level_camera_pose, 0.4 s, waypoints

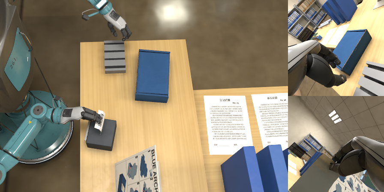R -103 1261 461, 86 50 -13, 49 -87 -7, 0, tips 15 44 123, 21 56 125, 4 55 124. L -28 1277 869, 13 99 -7, -87 14 47, 30, tips 15 -25 124, 21 -69 125, 4 -70 125. Base. Camera 1453, 6 91 41, 100 -6 0
R474815365586550487549413493000t500500500i500500500m500500500 L493819467513599493413514547030t500500500i500500500m500500500 B500500500

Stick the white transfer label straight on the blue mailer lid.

R474815365585551488550414493000t501507497i500496499 L493819467512599493413514547030t500501500m500500501 B603517499
